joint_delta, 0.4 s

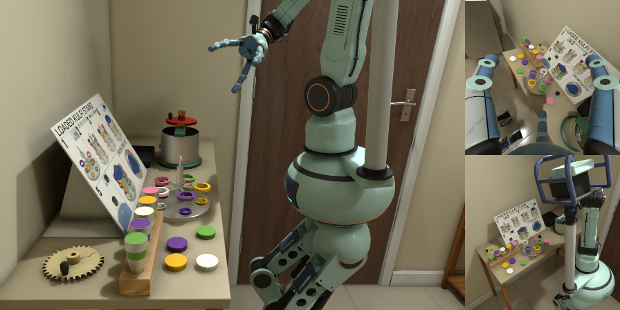R joints 55 -18 143 63 86 -26, 268 -12 1183, 55 68 -49, 65 -71 -26, 142, tips 0 -82 147, 71 41 147, -71 41 147. Torso joints 278. Base. Camera 358 1064 1292, -9 -94 -33, -100 7 7

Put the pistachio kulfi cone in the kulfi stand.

R507500500498505497500 B526515509
